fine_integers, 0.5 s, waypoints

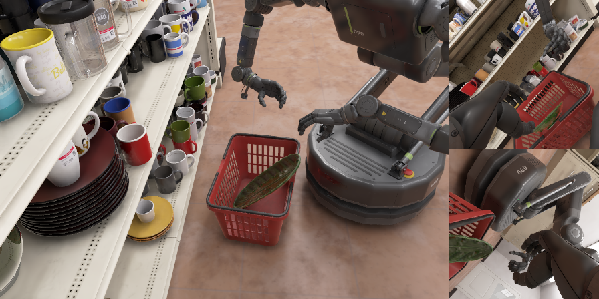R 248 -324 390, 57 82 -9, -82 56 -15, 52, tips 15 13 125, 21 80 125, 4 80 125, -13 81 121, -28 83 109. L 303 -77 406, 31 -27 -91, -38 84 -38, 48, tips 15 -15 124, 21 -78 126, 4 -78 126, -13 -79 121, -27 -81 109. Camera 1135 574 1231, -44 -63 -64, -77 63 -8
24794,-32448,38969,-8965,14400,6073,5204,1458,1316,12454,2105,8001,12519,405,8038,12518,-1268,8101,12123,-2783,8256,10899,30293,-7717,40624,-6431,27755,-5035,4829,1490,-1514,12443,2117,-7844,12567,409,-7843,12558,-1264,-7869,12134,-2721,-8097,10887

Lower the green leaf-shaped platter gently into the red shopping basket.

done
